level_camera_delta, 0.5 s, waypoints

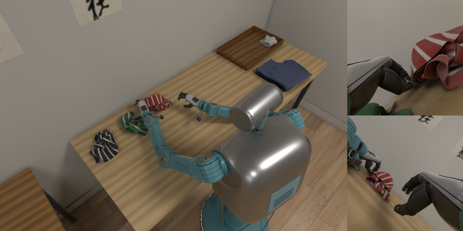R 36 1153 1042, -55 71 44, -55 -70 45, 44, tips 15 17 125, 21 76 125, 4 77 125. L -242 1197 1051, -35 70 62, 35 71 -61, 6, tips 16 -36 124, 21 -57 125, 4 -58 125. Base. Camera 1223, -1 78 63, 100 2 0

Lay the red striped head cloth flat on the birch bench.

R500500500500500500499t500500500i500500500m500500500 L501501499501500500494t500493500i500509500m500509501 B500500500
